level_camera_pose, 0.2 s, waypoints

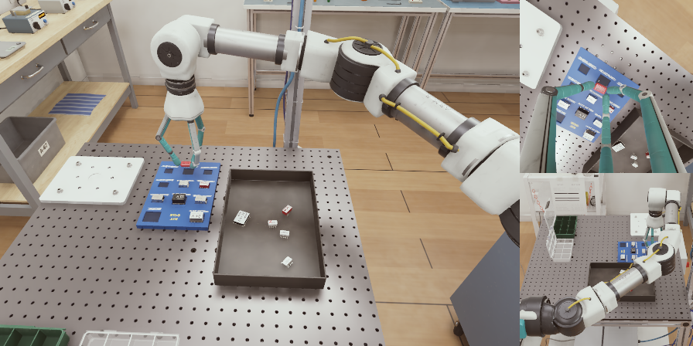R -170 530 625, -4 100 1, 100 4 2, 20, tips 0 -33 201, 8 3 200, -8 3 200. Base. Camera 1482, 0 67 74, 100 -1 0
R458633406496600501600504502020t500500500i500500500m500500500 B500500500

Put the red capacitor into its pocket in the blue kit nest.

R457637407499600500600501497017t500503500i500498499m501499500
